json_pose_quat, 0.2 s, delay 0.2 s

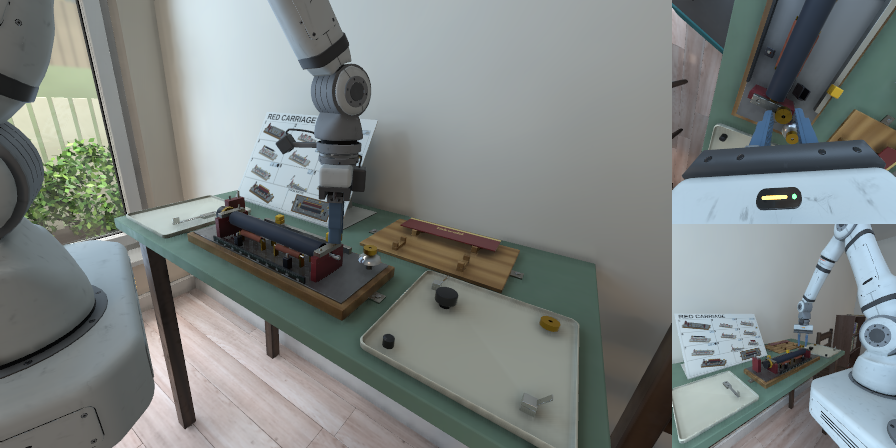R 471 -5 96, 0 -1 -100, 66 75 0, 31. Base. Camera 179 -402 307, 55 75 -37, 81 -58 4
{"arm": {"position": [0.471, -0.005, 0.096], "rotation": [0.002, 0.351, 0.936, -0.002], "gripper": 0.031}, "base": [0.000, 0.000, 0.000]}

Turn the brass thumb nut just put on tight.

{"arm": {"position": [0.471, -0.004, 0.096], "rotation": [0.002, 0.110, 0.994, -0.002], "gripper": 0.013}}
